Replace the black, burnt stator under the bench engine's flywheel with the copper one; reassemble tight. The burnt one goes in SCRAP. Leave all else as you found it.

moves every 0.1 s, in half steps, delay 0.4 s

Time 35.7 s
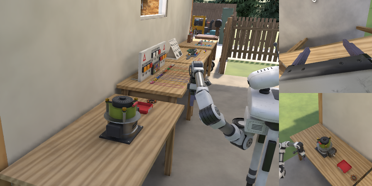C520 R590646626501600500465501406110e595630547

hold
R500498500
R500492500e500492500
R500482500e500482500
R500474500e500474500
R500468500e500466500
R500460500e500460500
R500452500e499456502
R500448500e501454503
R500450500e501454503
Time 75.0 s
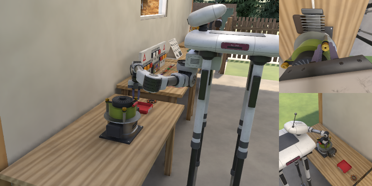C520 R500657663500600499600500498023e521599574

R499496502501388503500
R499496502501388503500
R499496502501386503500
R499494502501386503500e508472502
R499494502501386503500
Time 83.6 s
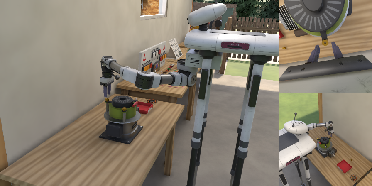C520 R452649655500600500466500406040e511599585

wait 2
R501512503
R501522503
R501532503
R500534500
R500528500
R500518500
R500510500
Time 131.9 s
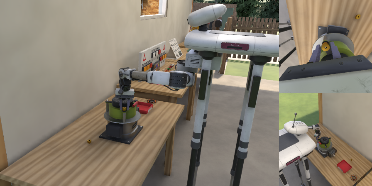C520 R483658617500600500401500511033e553589559

R500500500500622500500
R500500500500620500500
R500500500500620500500
R500500500498622499500
R498500499498622499500
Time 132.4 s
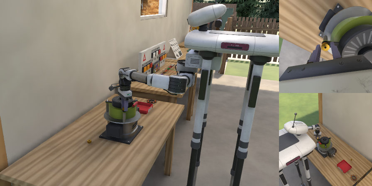C520 R483658617500600500466500594033e552595558

R500500500500622500500e499526497
R500500500500622500500
R500500500500622500500
R500500500498622499500
R500500500498620499500
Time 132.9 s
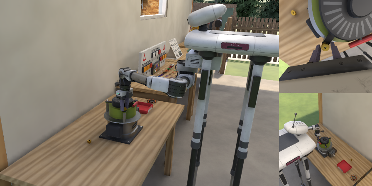C520 R483658617500600500569500572033e552599557

R500500500498620499500
R500500500498622499500
R500500500500622500500
R500500500501622498500
R501500498498622499500
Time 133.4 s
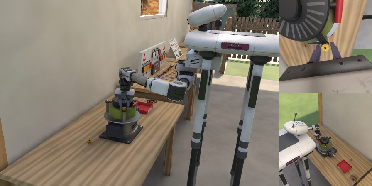C520 R483658617500600500596500471033e551604557

R500500500498620499500
R500500500498606499500
R500500500500588500479
R500500500500552500500
hold
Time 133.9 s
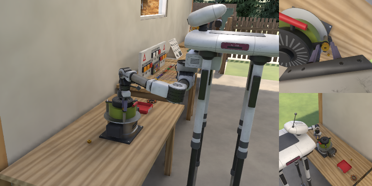C520 R483658617500600500516500401033e551606557

hold
R500500500500500500500
hold
hold
hold
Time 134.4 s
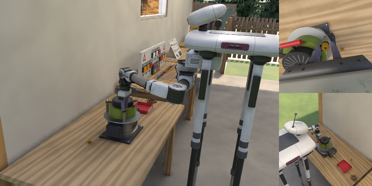C520 R483658617500600500465500406033e551607557

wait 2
R500500500500466500500e497504501
R500500500500428500500
R500500500500402500500
R500500500502388501500
R500500500502380501500
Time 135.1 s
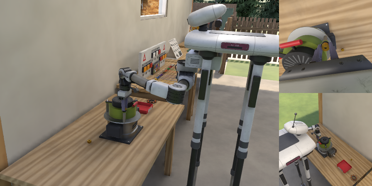C520 R483658617500600500465500406023e551607557

R500500500502378501500
R500500500502378501500e505496497
R500500500501378503500
R500500500501378503500
R501500498501378503500
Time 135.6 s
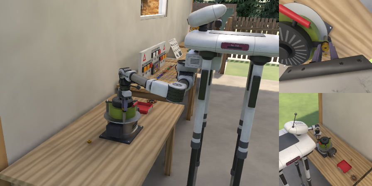C520 R483658617500600500549500413023e551605557

R501500498501378503500
R501500498501378503500
R501500498499378502500e504490499
R501500498500378500500
R502500501500378500500
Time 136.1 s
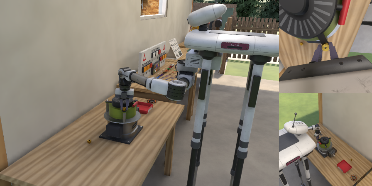C520 R483658617501600500600499505023e551602557

R502500501499378502500
R502500501499380502500
R502500501500380500500
R502500501500378500500e504486499
R502500501502378501500
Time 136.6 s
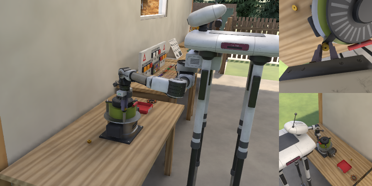C520 R482657617501600500540500592023e552599557

R502500501502378501500
R502500501500378500500
R501500503499378502500
R501500503499382502500e503480503
R501500503501394503500
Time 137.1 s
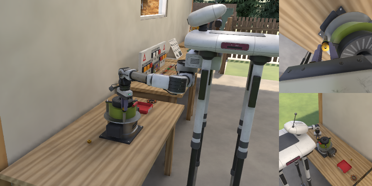C520 R482657617500600500436500577023e552594558

R501500503502412501510
R501500503500448500500
R501500503499480502500
hold
R498500499500506500500
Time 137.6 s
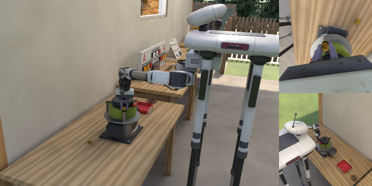C520 R483657617500600500402500481023e552588559

R498500499500536500500
R500500500500570500500
R500500500500596500500
R500500500500612500500
R500500500500620500500
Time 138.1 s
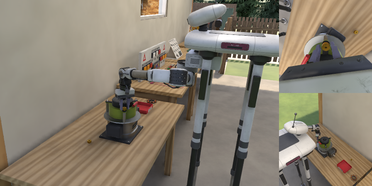C520 R483657617500600500409500460033e553586560

R501500498498622499500e497530495
R501500498498622499500
R500500500500622500500
R500500500500622500500
R500500500498622499500
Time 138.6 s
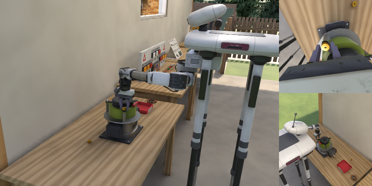C520 R483657617500600500410500543033e553591558

R500500500498620499500
R500500500500620500500
R500500500500622500500
R500500500498622499500
R500500500498622499500
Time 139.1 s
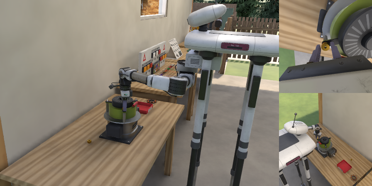C520 R483657617500600500499500600033e552597557

R500500500498622499500
R500500500500622500500
R500500500501622498500
R498500499498620499500
R500500500498622499500e493518502
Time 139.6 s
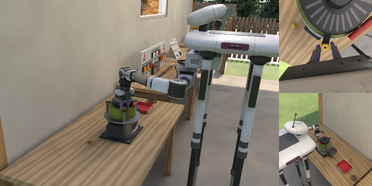C520 R483657617500600500589500546033e552601557

R500500500498622499500
R500502500500622500500
R500502500500622500500
R500500500498618499500
R500498500498606499500
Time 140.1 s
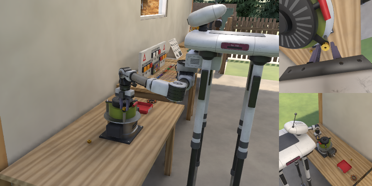C520 R483657617500600500581500441033e551605557

R500500500498588499479
R500500500500552500500
R500500500500520500500
hold
hold
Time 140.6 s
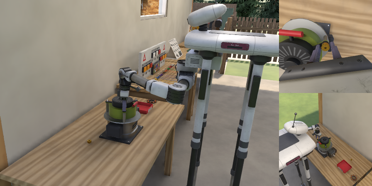C520 R483657617500600500488500401033e551607557

hold
R500500500500464500500
R500500500500428500500
R500500500500402500500e497498501
R500500500502388501500
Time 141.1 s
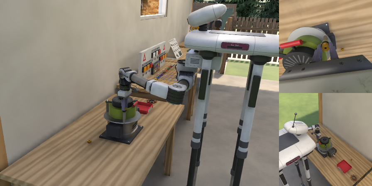C520 R483657617500600500464500407023e551608557

R500500500502380501500
R500500500502378501500
R500500500502378501500
R500500500502378501500
R501500498501378503500
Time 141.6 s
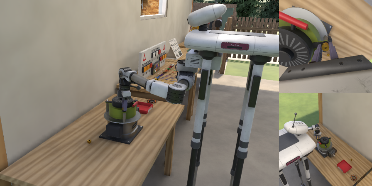C520 R483657617500600500539500408023e551607557

R501500498501378503500
R501500498501378503500e507494498
R501500498501378503500
R500500500499378502500
R501500498500378500500
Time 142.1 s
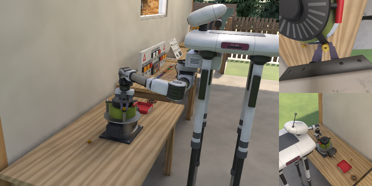C520 R483657617501600500600499494023e551603557

R503500499502378501500
R503500499499378502500
R502500501500378500500e504486499
R502500501500378500500
R502500501500380500500
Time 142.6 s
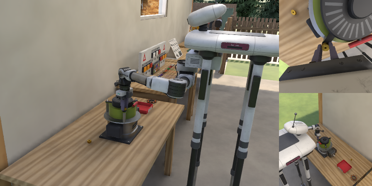C520 R482657617501600500550500587023e551599557

R502500501500380500500
R502500501500378500500e504482501
R502500501502378501500
R502500501499378502500
R501500503499382502500
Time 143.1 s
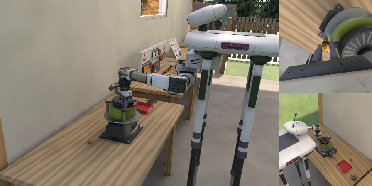C520 R482657617500600500445500583023e552595558

R501500503501394503500
R501500503502412501510e503486503
R501500503500448500500
R501500503499480502500
hold
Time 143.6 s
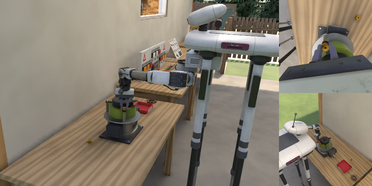C520 R483657617500600500401500490023e552588559

R498500499500506500500
R498500499500534500500
R500500500500564500500
R500500500500590500500
R500500500500606500500
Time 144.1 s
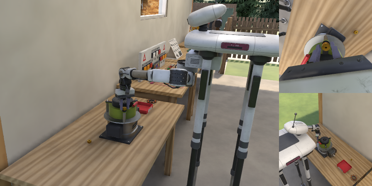C520 R483657617500600500409500459033e553586560

R500500500500612500500
R501500498498612499500e497528495
R501500498498612499500
R500500500500614500500
R500500500500614500500
